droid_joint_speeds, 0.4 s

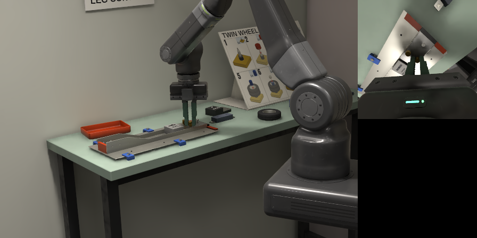R joints 13 39 92 0 49 -122, 506 -165 38, 0 0 -100, -94 -33 0, 11. Torso joints 441. Camera -296 1410 535, 45 -85 -27, -89 -46 -5

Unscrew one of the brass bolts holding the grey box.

[0.00, 0.00, 0.00, 0.01, 0.00, -1.41, 0.76, 0.000]
